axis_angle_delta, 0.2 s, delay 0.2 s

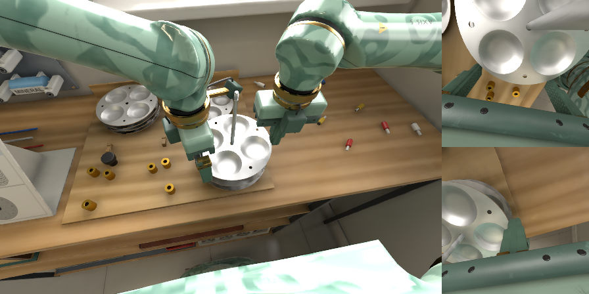R 392 -170 113, 0 -2 -100, -9 -100 2, 0. L 387 1 106, 1 -2 -100, -99 -17 0, 110. Base. Camera 180 -12 439, 54 -9 -84, -17 -99 0

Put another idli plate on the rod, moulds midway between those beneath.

right position: -0.2 -0.1 -1.3; rotation: 0.93 -0.16 -0.32 1.1; gripper: 0.0
left position: 0.0 0.1 -1.0; rotation: -0.73 -0.08 -0.67 2.1; gripper: 10.9
